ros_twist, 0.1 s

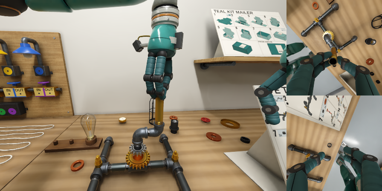R 416 -190 223, 0 0 -100, -75 -67 0, 47, tips 0 -32 145, 12 31 147, -12 31 146. L 471 46 251, -2 1 -100, 94 -34 -2, 9, tips 0 13 145, 12 -14 146, -12 -12 146. Base. Head 14 15. Camera 199 23 313, 94 24 -25, 25 -97 0

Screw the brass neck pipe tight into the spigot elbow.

right_twist: {linear: {x: 0.000, y: 0.000, z: 0.000}, angular: {x: 0.00, y: 0.00, z: 0.00}}
right_gripper: {position: 0.046}
right_thumb: {thumb_x: 0.000, thumb_y: 0.000, thumb_z: 0.000}
right_index: {index_x: 0.000, index_y: 0.000, index_z: 0.000}
right_middle: {middle_x: 0.000, middle_y: 0.000, middle_z: 0.000}
left_twist: {linear: {x: 0.000, y: 0.000, z: 0.000}, angular: {x: -0.01, y: 0.01, z: -0.60}}
left_gripper: {position: 0.000}
left_thumb: {thumb_x: 0.000, thumb_y: 0.000, thumb_z: 0.000}
left_index: {index_x: 0.000, index_y: 0.000, index_z: 0.000}
left_middle: {middle_x: 0.000, middle_y: 0.000, middle_z: 0.000}
cmd_vel: {linear: {x: 0.000, y: 0.000}, angular: {z: 0.00}}
head: {pan: 0.00, tilt: 0.00}
